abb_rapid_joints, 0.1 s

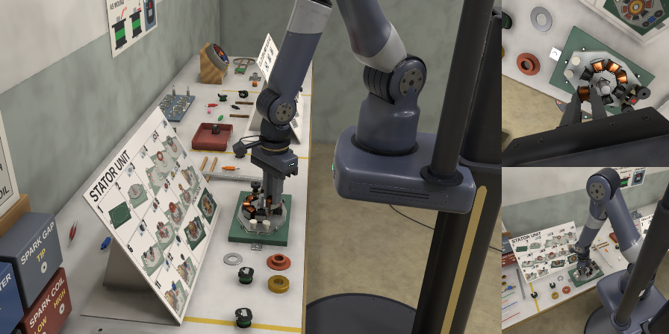R joints -37 42 118 0 20 166, 305 187 885, 0 0 -100, 79 -62 0, 19. Torso joints 587. Base. Camera 136 1190 1483, 19 -87 -46, -97 -22 2
MoveAbsJ [-37.4,41.6,118.1,-0.1,20.4,165.5], vmax, fine, tool0;
g_MoveTo 19.4;
Set_torso [587.0];
Set_base [0.0,0.0,0.0];

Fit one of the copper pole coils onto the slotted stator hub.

MoveAbsJ [-37.3,41.9,118.4,0.5,19.5,164.9], vmax, fine, tool0;
g_MoveTo 17.1;
Set_base [0.1,0.0,0.0];
